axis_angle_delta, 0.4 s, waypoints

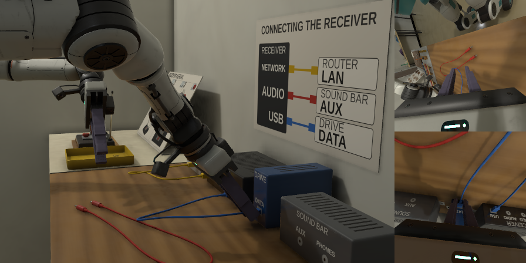R 664 21 31, 61 0 -79, 0 100 0, 17. L 405 258 114, 0 -71 -71, 0 71 -71, 30. Camera 302 -718 338, 32 93 -18, 95 -32 0

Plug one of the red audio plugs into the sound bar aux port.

right position: -0.2 0.0 0.3; rotation: -0.08 0.53 0.85 0.2; gripper: 3.0
left position: 0.0 0.0 0.0
